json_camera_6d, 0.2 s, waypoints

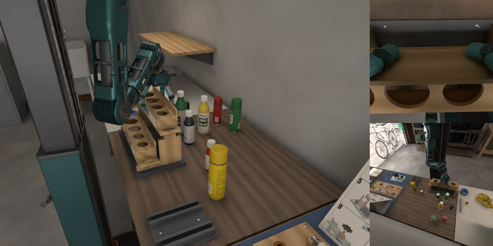R -105 -76 1034, 2 88 47, -13 47 -87, 99, tips 0 -53 153, 49 28 153, -56 32 155. Base. Camera 619, -1 -88 -47
{"arm": {"position": [-0.105, -0.076, 1.034], "rotation": [0.991, 0.043, -0.129, -0.134, 0.472, -0.872], "gripper": 0.099, "thumb": [0.000, -0.053, 0.153], "index": [0.049, 0.028, 0.153], "middle": [-0.056, 0.032, 0.155]}, "base": [0.000, 0.000, 0.000]}

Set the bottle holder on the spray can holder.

{"arm": {"position": [-0.101, -0.071, 1.037], "rotation": [0.990, 0.042, -0.132, -0.136, 0.471, -0.871], "gripper": 0.085, "thumb": [0.000, -0.047, 0.152], "index": [0.042, 0.024, 0.153], "middle": [-0.037, 0.021, 0.155]}, "base": [0.000, 0.000, 0.000]}
